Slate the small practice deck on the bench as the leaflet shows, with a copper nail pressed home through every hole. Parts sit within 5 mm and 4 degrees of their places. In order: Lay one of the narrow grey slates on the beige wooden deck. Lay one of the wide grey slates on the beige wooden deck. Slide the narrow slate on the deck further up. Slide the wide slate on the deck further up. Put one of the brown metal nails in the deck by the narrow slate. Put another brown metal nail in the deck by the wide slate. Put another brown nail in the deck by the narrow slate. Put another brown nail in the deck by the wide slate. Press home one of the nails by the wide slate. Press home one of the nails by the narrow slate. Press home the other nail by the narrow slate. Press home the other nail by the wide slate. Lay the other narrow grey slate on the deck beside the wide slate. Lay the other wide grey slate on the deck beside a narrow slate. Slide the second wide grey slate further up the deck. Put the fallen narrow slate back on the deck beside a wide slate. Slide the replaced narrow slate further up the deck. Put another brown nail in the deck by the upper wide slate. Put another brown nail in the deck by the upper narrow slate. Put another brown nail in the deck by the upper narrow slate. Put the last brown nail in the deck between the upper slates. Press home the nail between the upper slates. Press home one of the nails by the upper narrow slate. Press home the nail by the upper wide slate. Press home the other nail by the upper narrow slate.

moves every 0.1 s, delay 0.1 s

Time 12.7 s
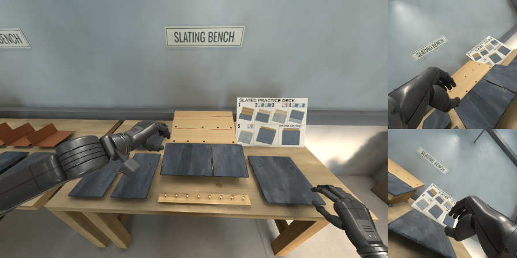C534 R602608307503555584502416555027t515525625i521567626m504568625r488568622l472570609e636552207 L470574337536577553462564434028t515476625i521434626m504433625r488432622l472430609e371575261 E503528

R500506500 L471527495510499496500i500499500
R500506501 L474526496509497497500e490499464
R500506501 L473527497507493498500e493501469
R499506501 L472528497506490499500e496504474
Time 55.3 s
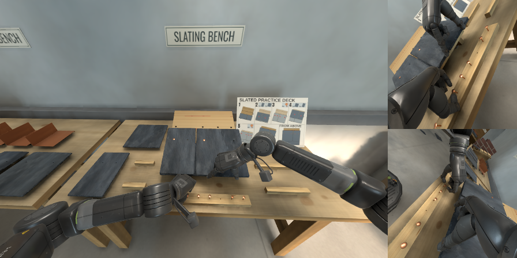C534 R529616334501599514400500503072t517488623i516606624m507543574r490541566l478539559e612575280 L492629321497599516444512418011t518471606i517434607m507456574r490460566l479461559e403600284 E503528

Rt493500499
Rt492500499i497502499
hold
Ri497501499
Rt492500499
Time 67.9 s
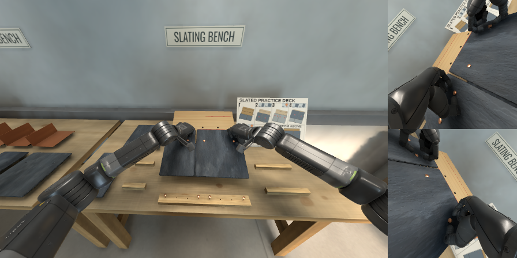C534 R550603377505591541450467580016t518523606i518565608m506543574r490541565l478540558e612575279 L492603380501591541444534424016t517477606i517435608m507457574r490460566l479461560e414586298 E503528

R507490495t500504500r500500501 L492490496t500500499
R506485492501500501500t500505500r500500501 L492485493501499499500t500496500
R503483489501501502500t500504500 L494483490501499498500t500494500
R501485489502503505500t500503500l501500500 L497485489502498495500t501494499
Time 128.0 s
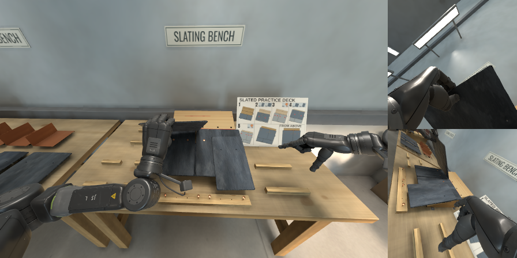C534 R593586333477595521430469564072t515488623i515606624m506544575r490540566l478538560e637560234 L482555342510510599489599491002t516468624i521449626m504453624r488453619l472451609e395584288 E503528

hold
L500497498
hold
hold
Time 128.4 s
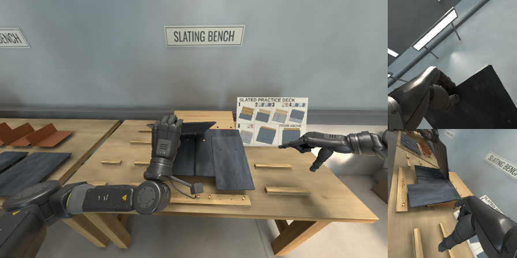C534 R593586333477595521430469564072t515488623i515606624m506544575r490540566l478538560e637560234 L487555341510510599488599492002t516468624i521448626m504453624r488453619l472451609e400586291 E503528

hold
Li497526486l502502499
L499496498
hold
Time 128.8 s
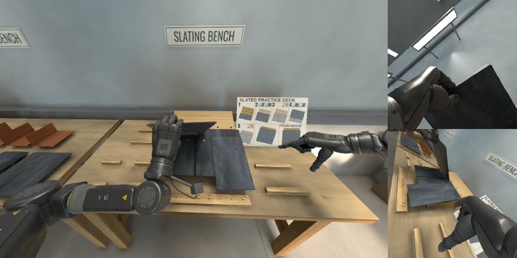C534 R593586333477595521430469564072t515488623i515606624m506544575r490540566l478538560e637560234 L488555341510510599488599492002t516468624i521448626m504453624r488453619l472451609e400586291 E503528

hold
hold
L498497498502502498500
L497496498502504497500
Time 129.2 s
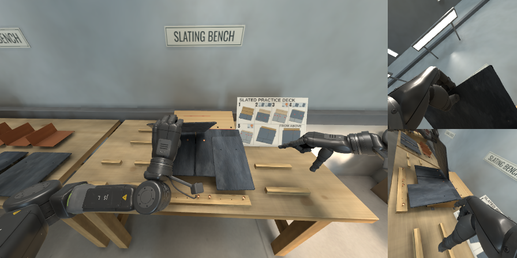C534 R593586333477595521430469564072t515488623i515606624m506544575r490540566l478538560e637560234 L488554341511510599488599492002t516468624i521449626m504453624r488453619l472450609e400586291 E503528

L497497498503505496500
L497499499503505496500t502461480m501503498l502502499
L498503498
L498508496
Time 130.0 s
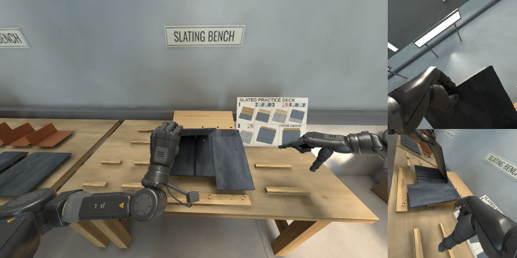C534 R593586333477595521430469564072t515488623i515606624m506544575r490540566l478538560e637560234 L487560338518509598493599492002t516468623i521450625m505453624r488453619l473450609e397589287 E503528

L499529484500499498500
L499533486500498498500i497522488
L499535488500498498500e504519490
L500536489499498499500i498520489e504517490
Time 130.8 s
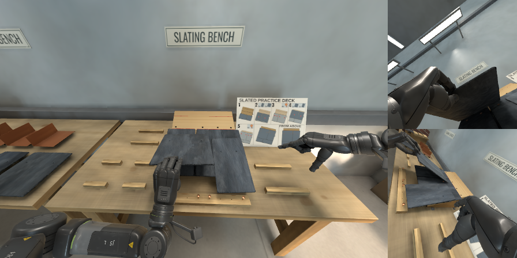C534 R593587333477595521430469564072t515488623i515606624m506544575r490540566l478538560e637560235 L487589328514509599499600491000t514467623i520453624m505452624r488452620l473452608e400605278 E503528

L500534502497499501500e503509494
L499533503497499502500
L499530503496500502500
L499526503496500502500t505461480i498518490m500503499r500501499l501500500
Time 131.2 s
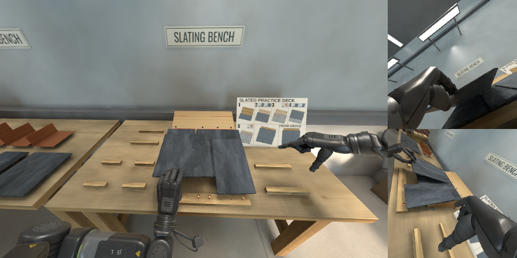C534 R593586333477595521430469564072t515488623i515606624m506544575r490540566l478538560e637560235 L487602328513512598498599488000t514468623i521454624m505453624r489453619l472452608e401608276 E503528

L499520503497500502500
L499516503496499501500
L500514504495499501500
L500513504
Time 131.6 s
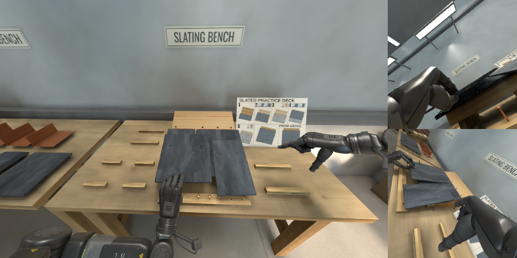C534 R593586333477595521430469564072t515488623i515606624m506544575r490540566l478538560e637560235 L487612329512515598496599485001t514468624i521453624m505451625r488453619l473452608e403611274 E503528

L499508503496500501500e499498502
hold
Lt506460480m500507497r500501500
hold
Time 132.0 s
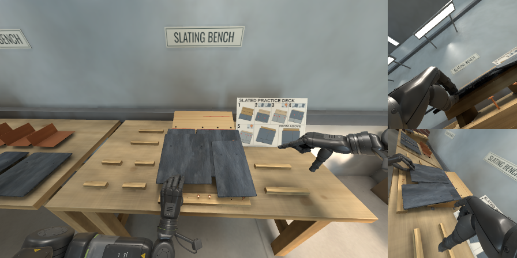C534 R593586333477595521430469564072t515488623i515606624m506544575r490540566l478538560e636560235 L487614330512515598496599485002t514468624i521453624m504450625r488452619l473452608e403611274 E503528

hold
hold
hold
hold
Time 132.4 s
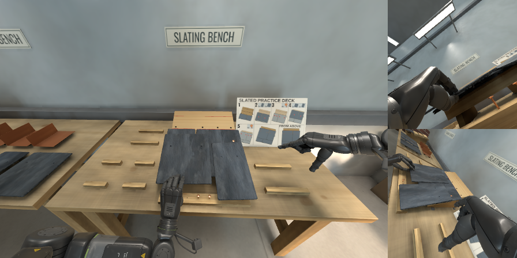C534 R593587333477595521430469564072t515488623i515606624m506544575r490540566l478538560e636560235 L487614330513515598496599485002t514468624i521453624m504450625r488452620l473452608e403611274 E503528

hold
hold
hold
hold
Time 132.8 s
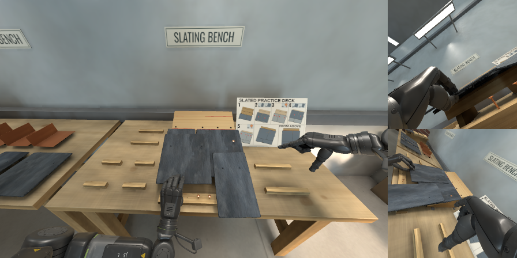C534 R593586333477595521430469564072t515488623i515606624m506544575r490540566l478538560e636560235 L487614330513515598495599485002t514468624i521453624m504450625r488452620l473452608e403611274 E503528

hold
hold
hold
hold
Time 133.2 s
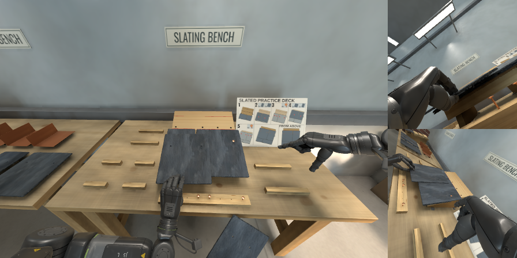C534 R593586333477595521430469564072t515488623i515606624m506544575r490540566l478538560e636560235 L487614330513515598495599485002t514468624i521453624m504450625r488452620l473452608e403611274 E503528

hold
hold
Lt507460479i498519490r500502499
hold
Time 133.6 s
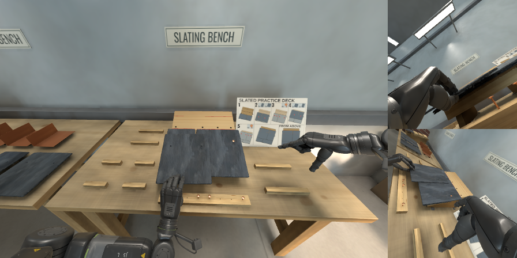C534 R593586333477595521430469564072t515488623i515606624m506544575r490540566l478538560e636560235 L487614330513515598495599485002t514468624i521453624m504450625r488452620l473452608e403611274 E503528

hold
hold
hold
hold
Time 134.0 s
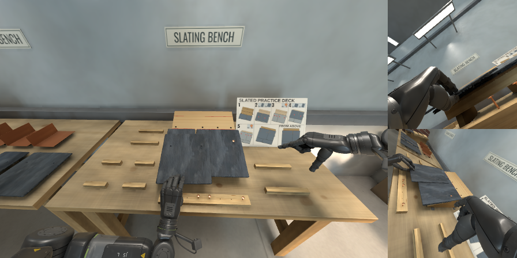C534 R593586333477595521430469564072t515488623i515606624m506544575r490540566l478538560e636560235 L487614330513516598495599485002t515468624i521452624m504450625r488452620l473452608e403611274 E503528

L499504502494499501500t504474490i499511495m500505498r500501499
L499505502t501495499i500502499m500501500r500501500
L499505502t499500500i500499500m500499500r500499500l500499500
L499503502496500500500t498499499m500498500r500498500l500498500
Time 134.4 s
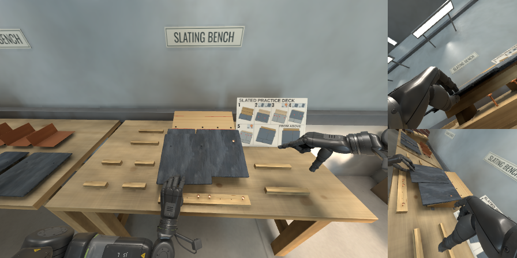C534 R593586333477595521430469564072t515488623i515606624m506544575r490540566l478538560e637560235 L487616330512518598495598483005t516471624i523452625m504450626r488453619l473452608e403611274 E503528

L499503502t499500499i499499499m500498499r500497500l500497500
L499504503t500501499i499499499m500498499r500497500l500497500
Lt500506500i500489500m500491499r499488501l499491500
L498504501t500510500i500483500m500483499r500483502l499481501
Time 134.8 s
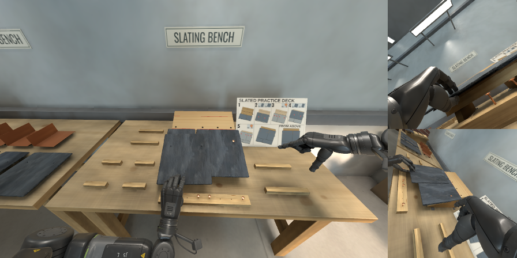C534 R593586333477595521430469564072t515488623i515606624m506544575r490540566l478538560e637560235 L487616331512520597495598480009t515471624i522448625m504446625r488449620l473449608e403611274 E503528

L498504495t500508501i499479499m501483499r500481501
L499503487t500503500i499486499m501489500r500489501
L499504482t500498501i499496501m500497501l500494500
L498505481t500497500i500502501m500501501
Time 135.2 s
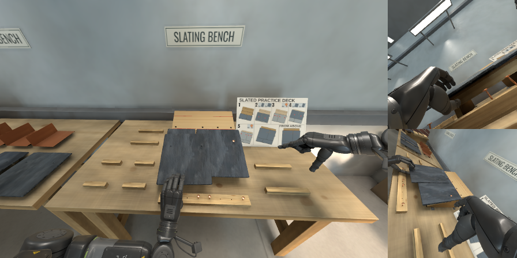C534 R593587333477595521430469564072t515488623i515606624m506544575r490540566l478538560e636560235 L487618328512521597495598479037t515480624i521427624m504429624r487430621l472431609e403612272 E503528

L498504482
L499503486i500502500e500503497
L499501492
hold
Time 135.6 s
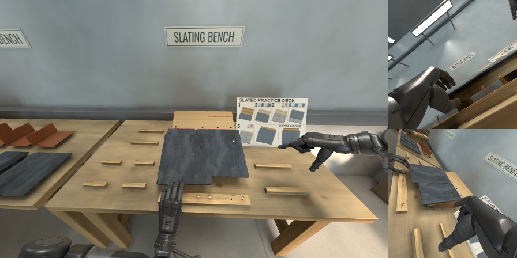C534 R593586333477595521430469564072t515488623i515606624m506544575r490540566l478538560e637560235 L486620321512521597495598479033t515477624i521429625m504429625r487429622l472428609e402614270 E503528

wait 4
L499500500
hold
L499500500
L499500500
hold
L499497499
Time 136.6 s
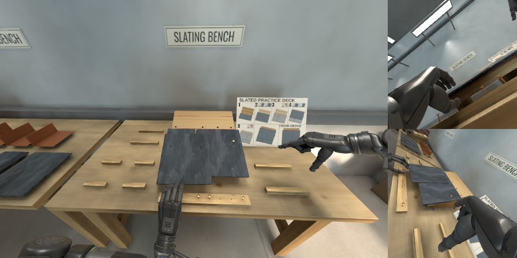C534 R593586333477595521430469564072t515488623i515606624m506544575r490540566l478538560e637560235 L486621321512521597495598479033t515477624i521429625m504429625r487429622l472428609e402614270 E503528

L499485496
L499474494499500500500
L500472497493499500500
L500478502487499500500e498493507
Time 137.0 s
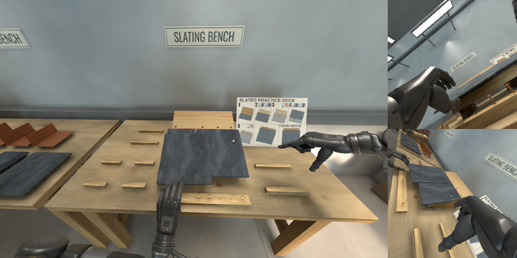C534 R593586333477595521430469564072t515488623i515606624m506544575r490540566l478538560e637560235 L486614319512523597495597477033t515477624i521429625m504429625r487429622l472428609e401613270 E503528

L501486506483499500500
L501493509481499501500
L501496510481498501500
L501497510481498501500
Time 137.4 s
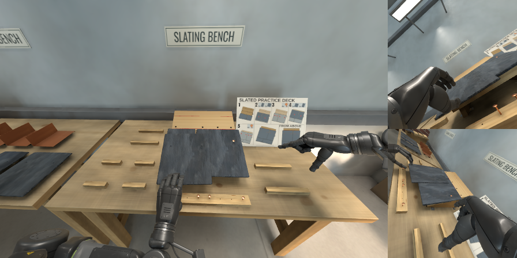C534 R593586333477595521430469564072t515488623i515606624m506544575r490540566l478538560e637560235 L487609322510547588494588453033t515477624i521429625m504429625r487429622l472428609e401611272 E503528

L501497509481498500500e508494513
L501497508481499500500e509493515
L501498507481499501500e509494515
L501499506481499501500e511495514
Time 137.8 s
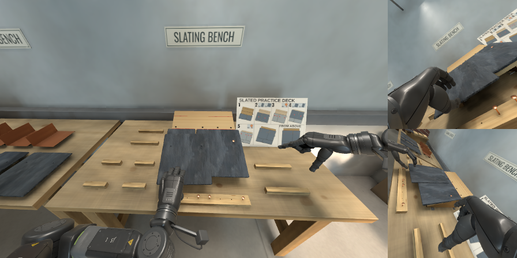C534 R593586333477595521430469564072t515488623i515606624m506544575r490540566l478538560e636560235 L487610325507570571495572430033t515477624i521429625m504429625r487429622l472428609e404608277 E503528

L501498505481500501500e510493514
L500498503481502502500e507491513
L500498501482505504500
L500498500483508505500
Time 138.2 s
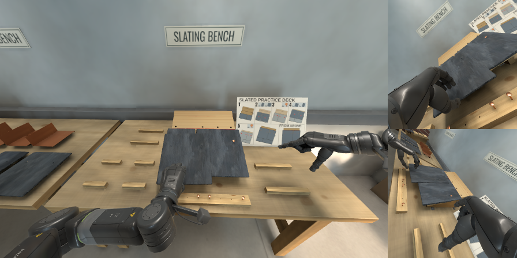C534 R593586333477595521430469564072t515488623i515606624m506544575r490540566l478538560e636560235 L488610326506587549492550414033t515477624i521429625m504430625r487429622l472428609e407606283 E503528

L500499498486511505500
L500499497489514505500
L500499496492516505500
L499499495495518505500
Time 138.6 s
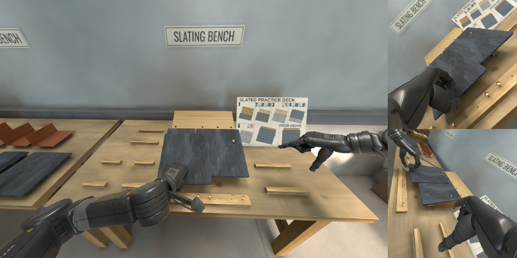C534 R593586333477595521430469564072t515488623i515606624m506544575r490540566l478538560e636560235 L489610325505595531473531409033t515477624i521429625m504429625r487429622l472428609e405600286 E503528

L499500494497519505500
L499499494498519505500
L499499495498519504500e483484497
L499499496498519504500e484484497
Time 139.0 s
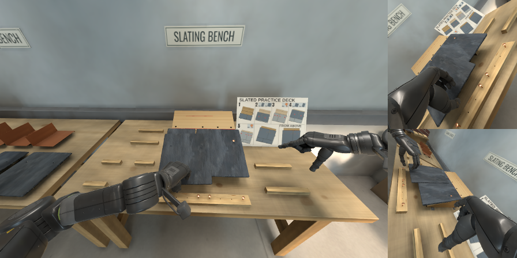C534 R593586333477595521430469564072t515488623i515606624m506544575r490540566l478538560e637560235 L489610322506597524444523420033t515477624i521429625m504429625r487429622l472428609e397593284 E503528

L499499496499519504500e487485497
L500499496499519504500
L500500497499518504500
L500499497499518504500
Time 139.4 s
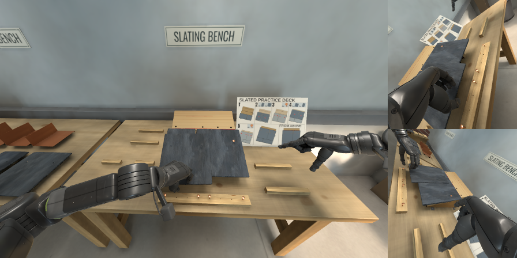C534 R593586333477595521430469564072t515488623i515606624m506544575r490540566l478538560e637560235 L489610321505598521423518438033t515477624i521429625m504429625r487429622l472428609e392588284 E503528

L499499497499519504500
L499499498498519505500
L499500499498519505500
L500500498499519504500
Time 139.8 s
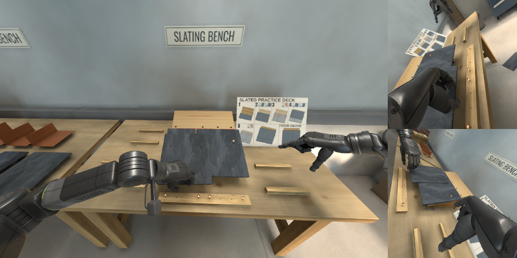C534 R593586333477595521430469564072t515488623i515606624m506544575r490540566l478538560e637560235 L489610320504598517408510462033t515477624i521429625m504429625r487429622l472428609e391583285 E503528

L500499498499518504500
L500499499499518504500
L500499499499518504500
L499499499499517504500
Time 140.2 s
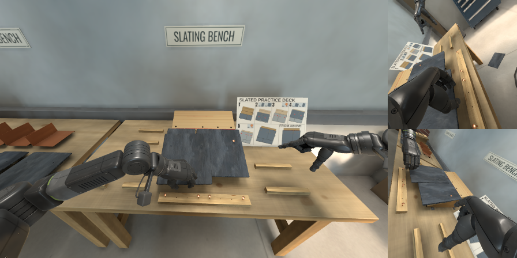C534 R593586333477595521430469564072t515488623i515606624m506544575r490540566l478538560e637560235 L489610320502599515401504488033t515477624i521429625m504429625r487429622l472428609e393580287 E503528

L499499499499513503500
L499499500499508502500
hold
L499499499500501500500
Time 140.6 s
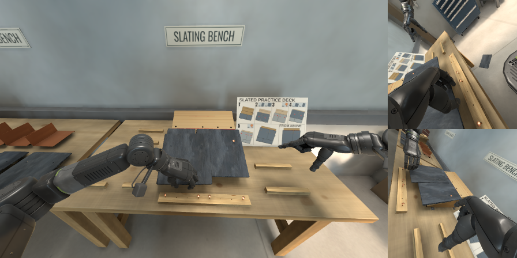C534 R593586333477595521430469564072t515488623i515606624m506544575r490540566l478538560e637560235 L489610320501599514400501501033t515477624i521429625m504429625r487429622l472428609e394580289 E503528

hold
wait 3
Lt500503501i500495501m500504498r500501500
Lt500514502i498483502m500517487r501513493l501505499
Lt500526501i496474501m501525469r502529475l505521489
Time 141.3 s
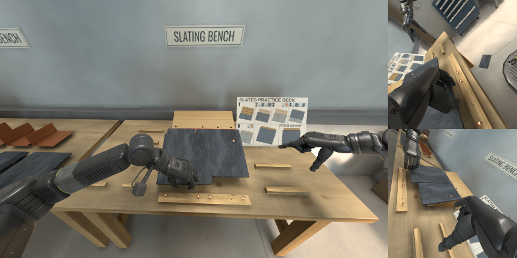C534 R593586333477595521430469564072t515488623i515606624m506544575r490540566l478538560e637560235 L489610320501599514400501501035t515479625i521427626m504432624r487430621l472428609e394580289 E503528

Lt500530498i495472497m502522460r502528459l508534468
Lt500522497i496482496m501509468r502516456l506527458
Lm501502480r500503474l501510465
Lr501500490l500499484
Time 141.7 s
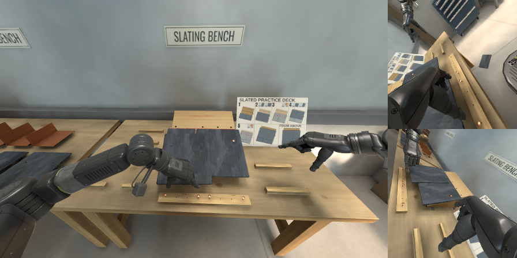C534 R593586333477595521430469564072t515488623i515606624m506544575r490540566l478538560e637560235 L489610320501599514400501501069t515511623i515398625m506456579r490460572l479462567e394580289 E503528

Lr500500498l500500495
Lr500500498l501500498
Lm500500499r500500498l500500498
Lr500500498l500500498
Lr500500498l500500498
Lr500500498
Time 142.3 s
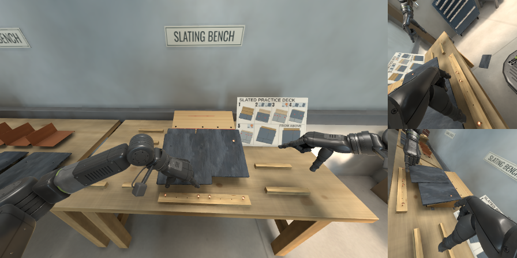C534 R593586333477595521430469564072t515488623i515606624m506544575r490540566l478538560e637560235 L489610320501599514400501501070t515512623i515397624m506457574r490460567l479461560e394580289 E503528

hold
L499502500
L500510503
L500517505
L499516506
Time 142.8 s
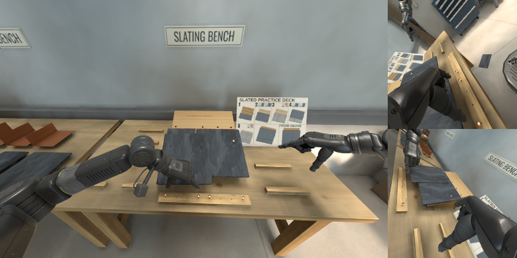C534 R593586333477595521430469564072t515488623i515606624m506544575r490540566l478538560e637560235 L490614321501599514400501501070t515512623i515397624m506457574r490460567l479461560e395582289 E503528

L499512506
L499507507
L500502509
L500497512501501500500
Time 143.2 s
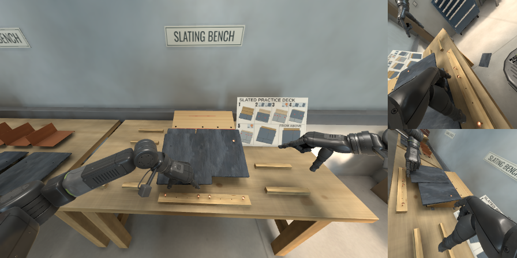C534 R593586333477595521430469564072t515488623i515606624m506544575r490540566l478538560e637560235 L490618324501599514400501501070t515512623i515397624m506457574r490460567l479461560e396583289 E503528

L501493515
L501491518501501500500i499497499
L501490520500501501500t495500500
L501490520500501501500t494500500i498496499
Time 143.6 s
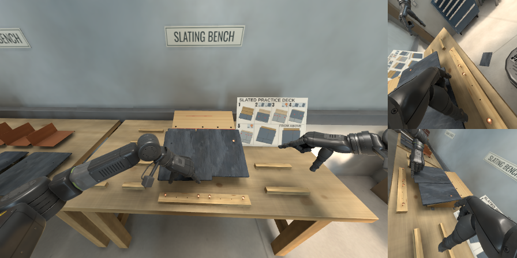C534 R593586333477595521430469564072t515488623i515606624m506544575r490540566l478538560e637560235 L490616330501599514400500503071t519512623i516396625m506457574r490460567l479461560e398583291 E503528

L501490521501501500500e510491509
L501491520t493500499i498497498
L500490521t492500499
L500489525t487500499i496496498
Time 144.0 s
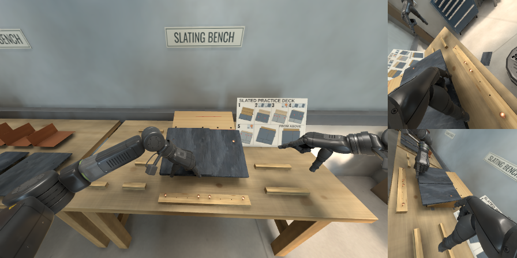C534 R593586333477595521430469564072t515488623i515606624m506544575r490540566l478538560e637560236 L491614338500599512400499505070t524512623i522397625m506457574r490460567l479461560e403580296 E503528

L500488529i491495497
L500487532t481500499i486494496
L500493524t489499499i491496497
L499493521
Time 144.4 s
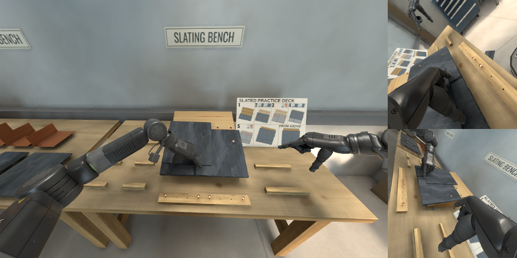C534 R593587333477595521430469564072t515488623i515606624m506544575r490540566l478538560e636560235 L492611346500599514400500504072t514513622i515395624m506457574r490460567l479461560e407579298 E503528

L498493520
L498494520i497496498
L499494519
L499496513t495498499
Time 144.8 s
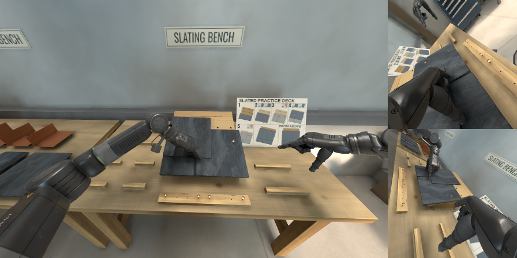C534 R593587333477595521430469564072t515488623i515606624m506544575r490540566l478538560e637560235 L492608355500599514400499504072t512512622i513393623m506457574r490460567l479461560e412576302 E503528

L499498507i498498499
hold
L498499503t496499499i499499499
Lt497499499
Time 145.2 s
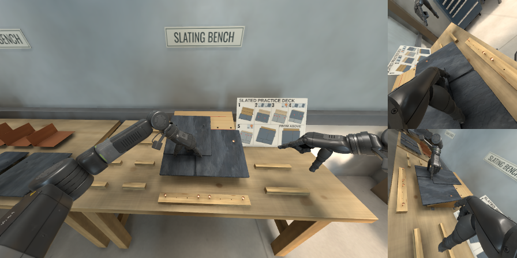C534 R593587333477595521430469564072t515488623i515606624m506544575r490540566l478538560e637560235 L492608356500599514400499504072t512511622i514392623m506457574r490460567l479461560e413576302 E503528

Li499500500
Lt501500499
Lt499500500i499501501
Lt500501500
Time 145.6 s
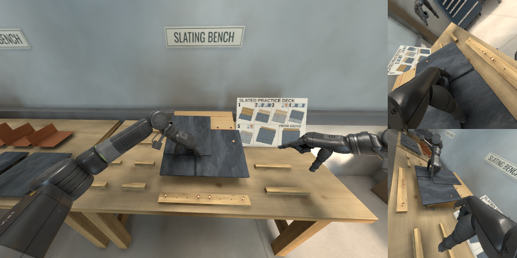C534 R593587333477595521430469564072t515488623i515606624m506544575r490540566l478538560e637560235 L492608356500599514400500504071t515511622i515392623m506457574r490460567l479461560e413576302 E503528

Lt498500500
L499498500t498499500i498502500
R497498498500502500500 L498495494t499498500
R496497497500504499500 L498490488t498498500i498502501
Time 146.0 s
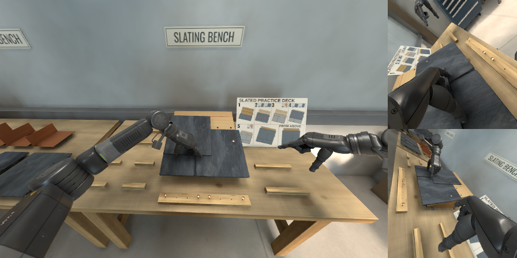C534 R593587333477595521430469564072t515488623i515606624m506544575r490540566l478538560e636560235 L492607356500599514400500504071t515511622i515394623m506457574r490460567l479461560e413576302 E503528

R495496496500506499500 L498483484t501500501
R495496495500507500500 L497479482t503502501i501500500
R494496494500508500500 L494478481500497499500e485490496
R493496494499509500500 L490478481500493498500t499502500
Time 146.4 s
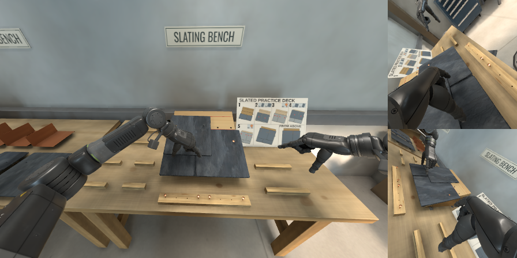C534 R591586331480595523437470571072t515488623i515606624m506544575r490540566l478538560e637559231 L491599348500599515400500502070t517511623i514395623m506457574r490460567l479461560e408573300 E503528

R492495495499509499500 L483483484500489497500i501499500
R493495495500509499500 L478488488500485497500t499501500
R493496495500509500500 L475491491501483497500
R493496494500509500500 L475491491501482496500
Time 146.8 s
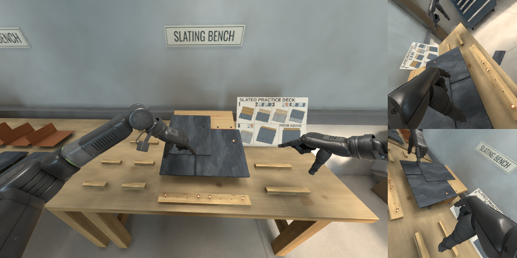C534 R589584329483596524446471579072t515488623i515606624m506544575r490540566l478538560e637557228 L484594343501599515401504485072t515513623i515394623m506457574r490460567l479461560e400571295 E503528

R493496494499509500500 L476492491501482496500
R493496495499510500500 L475493491501482496500
R493496495499510499500 L475492492501482496500
R493496495500509499500 L475492492501482496500
